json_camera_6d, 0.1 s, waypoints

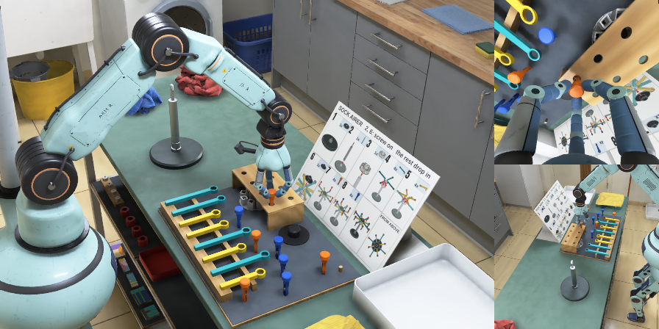R 66 70 1737, 1 83 56, 76 -37 53, 19, tips 0 -18 147, 15 9 147, -15 9 146. Base. Camera 1158, 0 -83 -56
{"arm": {"position": [0.066, 0.070, 1.737], "rotation": [-0.648, -0.422, 0.634, 0.762, -0.370, 0.532], "gripper": 0.019, "thumb": [0.000, -0.018, 0.147], "index": [0.015, 0.009, 0.147], "middle": [-0.015, 0.009, 0.146]}, "base": [0.000, 0.000, 0.000]}

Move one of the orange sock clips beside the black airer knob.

{"arm": {"position": [0.066, 0.082, 1.745], "rotation": [-0.653, -0.430, 0.624, 0.757, -0.368, 0.539], "gripper": 0.004, "thumb": [0.000, -0.009, 0.143], "index": [0.005, 0.001, 0.141], "middle": [-0.007, 0.004, 0.142]}, "base": [0.000, 0.000, 0.000]}
